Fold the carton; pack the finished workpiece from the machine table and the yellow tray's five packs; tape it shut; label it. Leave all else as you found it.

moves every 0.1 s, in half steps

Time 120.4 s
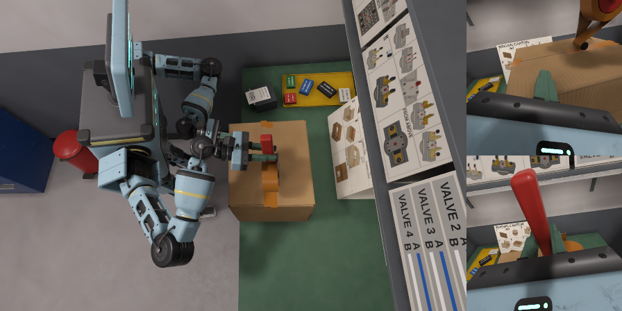C565 R507704337598519494496488401022e428716272 L472754378597509477475534409000e443755464

R506508570492500502500
R507508564492500502500
R507508541
hold
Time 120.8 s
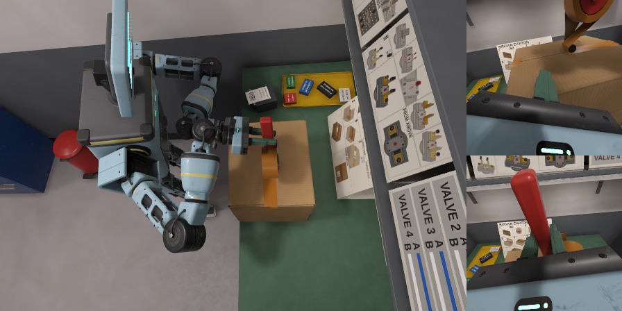C565 R507704350598520493496483402022e437711281 L472754378597509477475534409000e443755464

hold
R504508498
R504508505
R505508528495500501500
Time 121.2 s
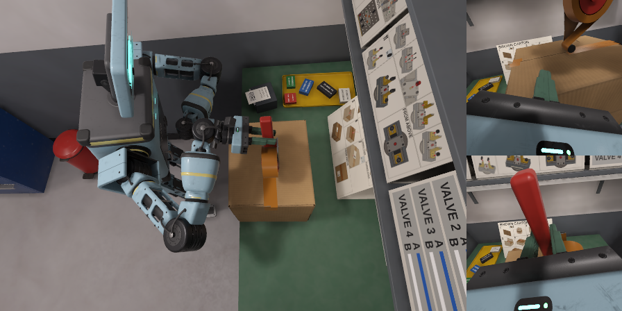C565 R507704351598519493496483402022e438711281 L472754378597509477475534409000e443755464

R507508555487500502500e535476548
R507510571486500501500
R506510573487500502500
R506510570487500502500
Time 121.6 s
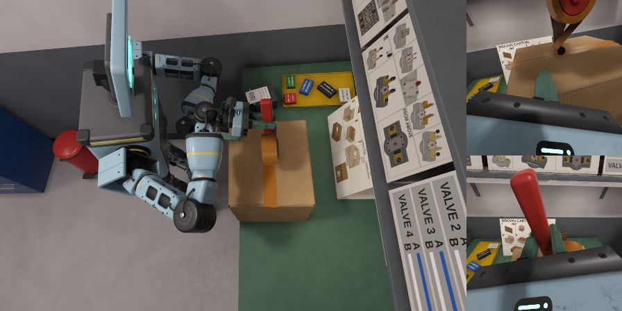C565 R508704366598519491497472404022e446706293 L472754378597509477475534409000e443755464

R507508571488500500500e534478573
R507508571488500500500e529476574
R506508573488500500500
R506508570488500500500
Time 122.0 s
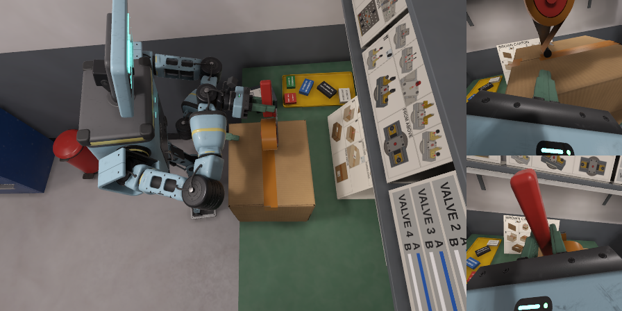C565 R508705381598519488496462408022e453701309 L472754378597509477475534409000e443755464

R506508570488500500500
R506508570488500500500
R506508570488500500500e511486573
R506508570488498500500e506486573
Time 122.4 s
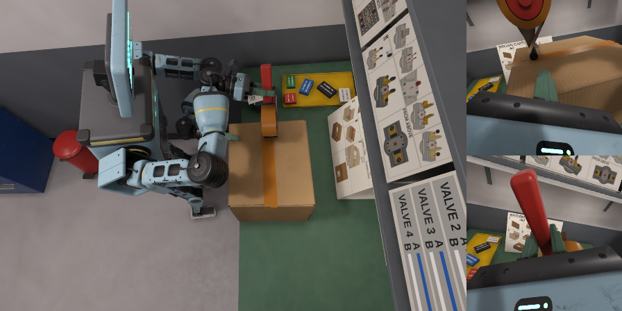C565 R509706395597519486496454411022e456699325 L472754378597509477475534409000e443755464

R504508569489498498500e505492572
R504508569488500497500e503496571
R505508567487500499500e500498572
R504510562486500501500e497498565
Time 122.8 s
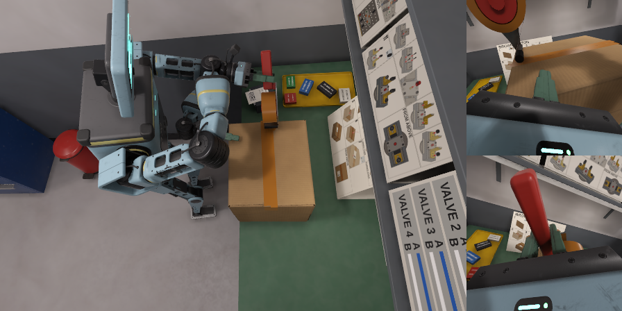C565 R510708411597517484496444417022e457697341 L472754378597509477475534409000e443755464

R501510558486500501500e495498562
R501510554486498501500e493500561
R502512552486498501500
R503512550484500500500
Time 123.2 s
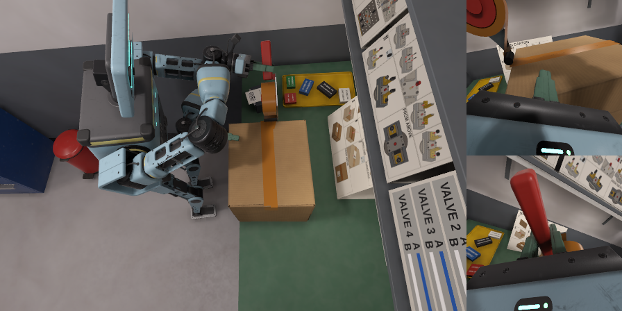C565 R510710423597516483497436423022e455697354 L472754378597509477475534409000e443755464

R503516548481500501500
R502514545482500499500
R501516542482500499500
R500520539483500502500
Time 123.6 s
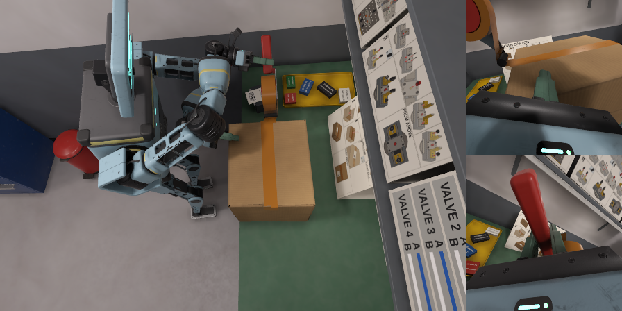C565 R510714433597513481497427432022e453700366 L472754378597509477475534409000e443755464

R502520536483500502500
R502522529484500500500
R501526522487498499500e491508527
R500526512488498500500
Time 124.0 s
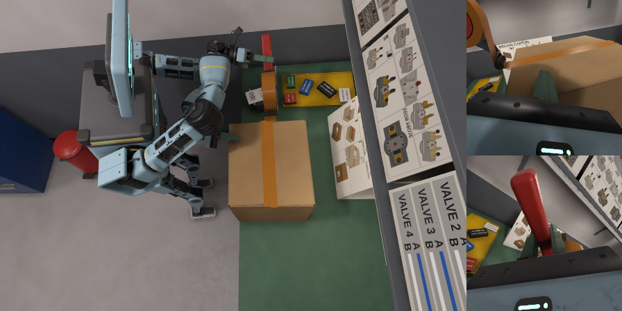C565 R511719439597512480497421438022e451703373 L472754378597509477475534409000e443755464

R501522498490500501500
R499520486
R500516477495500501500
hold
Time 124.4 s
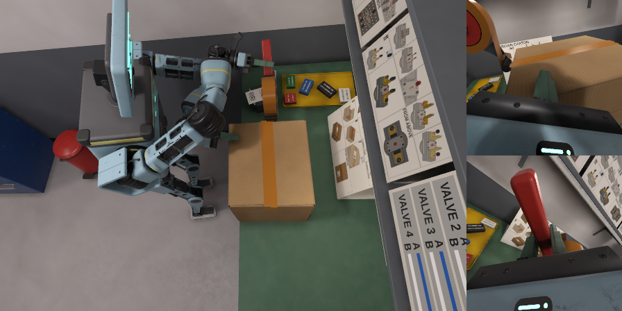C565 R511723436597512480498419442022e452704372 L472754378597509477475534409000e443755464

R501502494496500500500
R500500500
hold
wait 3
R501502498
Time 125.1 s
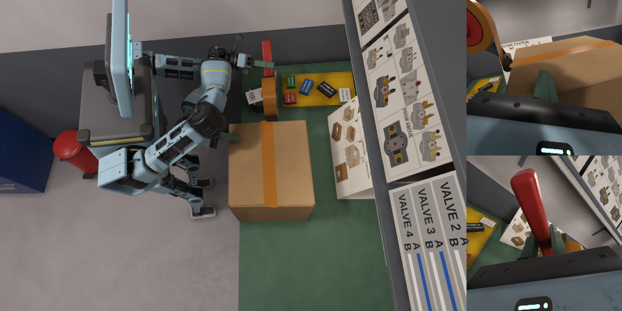C565 R511723436597512480498418442022e452704371 L472754378597509476475534409000e443755464

hold
hold
R500498500
hold
R500498496
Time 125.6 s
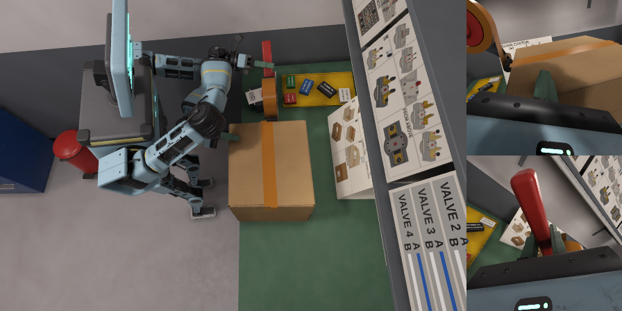C565 R511724436597512480498418442022e452704371 L472754378597509476475534409000e443755464

R500498488
R500498488
R501500491
hold
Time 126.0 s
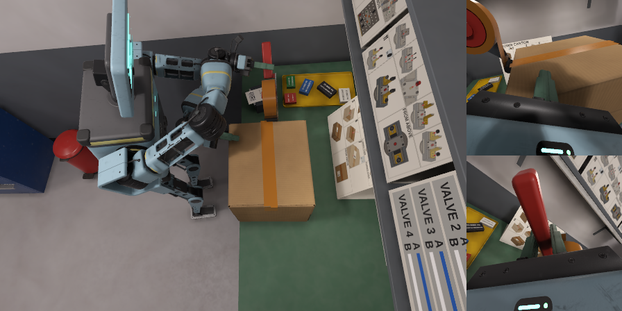C565 R511724434597512480498419441022e453704369 L472754377597509476475534409000e443755464

R501500498493502500500
hold
hold
R500512496
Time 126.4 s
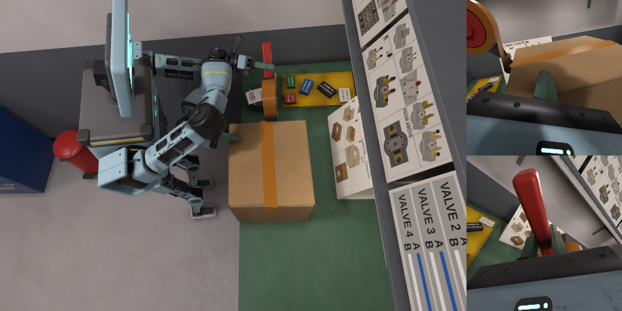C565 R511724434597512479498419442022e453704370 L472754377597509476475534409000e443755464

R500524496
R502530497
R501528498
R499530497e503510502
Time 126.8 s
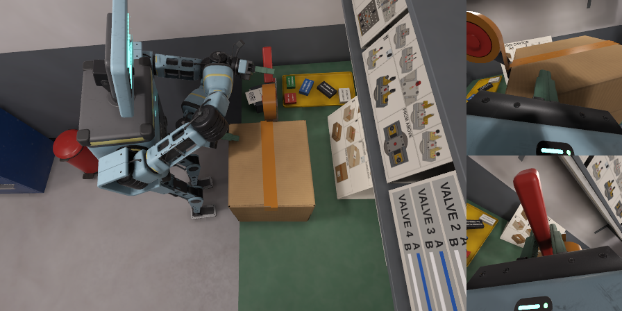C565 R511730434597512479498419442022e454707370 L472754377597509476474534409000e443755464

R499526495497500501500e503506499
R499506481507500500500e507498481
R500482468517500498500e510486459
R500472461522500499500
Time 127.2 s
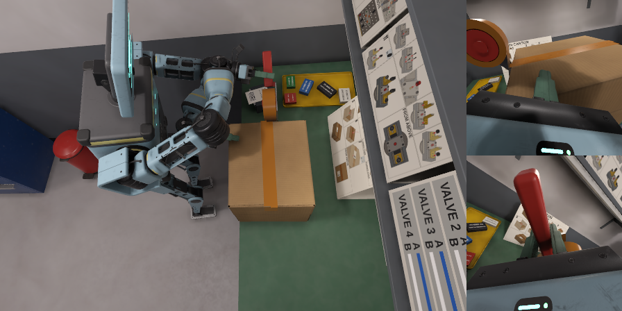C565 R511731430597513481497424435022e456707366 L472754377597509476474534409000e443755464

R500472461522500499500
R499470462522500499500
R498470467522500499500
R501462491517500498500 L500506500
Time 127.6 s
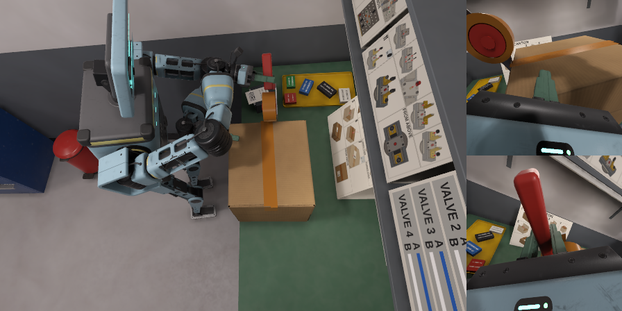C565 R510725423597516484497438421022e458705355 L472754377597509476474534409000e443755464

R502452517512500500500 L500504500
R500444516512500500500e489476507 L501498503
R498436499514500499500e490470490 L501490503
R497426477517500498500e494470471 L500482500
